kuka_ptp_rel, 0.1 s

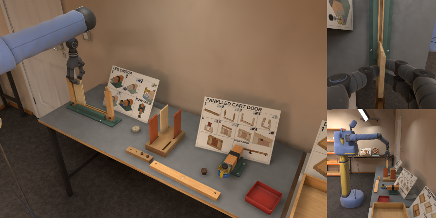R joints 96 4 -114 78 -67 13 -14, 811 134 235, -4 4 -100, -100 0 4, 3, tips 0 -14 175, 15 12 177, -15 12 178. Torso joints 892. Base. Camera -260 -1311 1101, 69 48 -54, 56 -83 -2

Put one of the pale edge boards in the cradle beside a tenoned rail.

PTP_REL {A1 0.01, A2 0.26, A3 0.08, A4 0.43, A5 0.53, A6 -0.32, A7 -0.53}
GRIP(0.0)
